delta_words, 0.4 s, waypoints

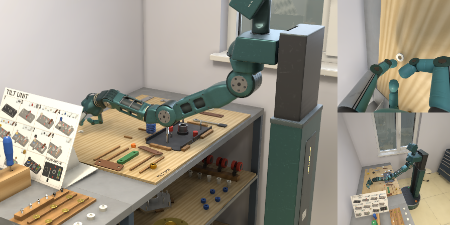R -382 792 2160, -51 81 29, 46 55 -70, 10, tips 0 1 152, 17 10 112, -17 10 113. Base. Camera 1629, 0 33 95, 100 0 0

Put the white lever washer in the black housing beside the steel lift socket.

R down 24 tipaway 0 open 1t500501499i500500501m500500500 B500500500
